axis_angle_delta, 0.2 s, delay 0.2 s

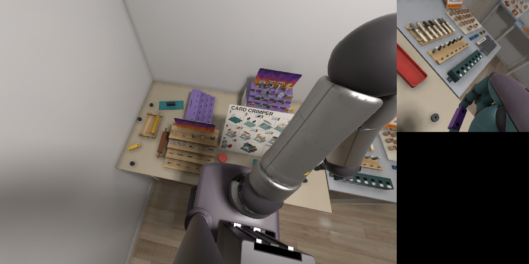R 232 -329 244, 1 0 -100, 29 -96 0, 20, tips 15 22 124, 15 68 126, 7 45 62, -10 42 56, -22 42 51. Base. Camera 1 165 880, 42 8 -90, 19 -98 0

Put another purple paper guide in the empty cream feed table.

position: -1.7 1.5 -0.1; rotation: 0.00 0.00 -1.00 21.7; gripper: 0.4; thumb: 0.1 1.1 -0.3; index: 0.1 -1.1 -0.3; middle: 0.0 -0.1 0.0; ring: 0.0 0.0 0.0; little: 0.0 0.0 0.0
base: 0.0 0.0 0.0
